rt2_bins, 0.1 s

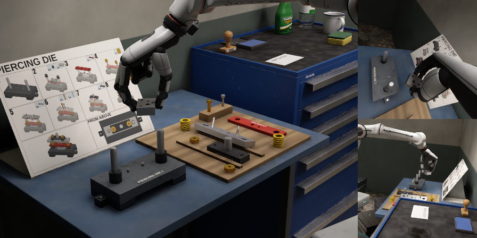R 581 389 177, -1 -1 -100, 49 87 -2, 40, tips 22 36 177, 34 97 178, 9 97 178, -14 61 79, -31 60 72. Base. Camera -554 966 645, 80 -47 -38, -51 -86 -1

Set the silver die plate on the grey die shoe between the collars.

0 118 136 129 128 128 111 209 128 128 128 128 128 128 128 128 128 128 128 128 128 128 128 128 128 128
